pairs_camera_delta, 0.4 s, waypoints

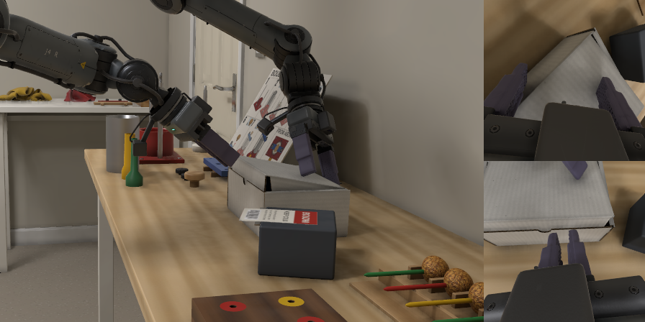R -24 -7 1176, 74 62 27, 34 0 -94, 13. L 145 27 1229, 15 90 -41, -53 -28 -80, 92. Base. Camera 1186, 3 -98 -17

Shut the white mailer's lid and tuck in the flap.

R: position x=-2 y=+7 z=-41 rotation rx=-15.0 ry=-3.9 rz=-6.2 grip=+29 | L: position x=+3 y=-1 z=-3 rotation rx=+1.8 ry=+8.5 rz=-3.5 grip=-1 | base forward=+0 left=+0 turn_left=+0.0
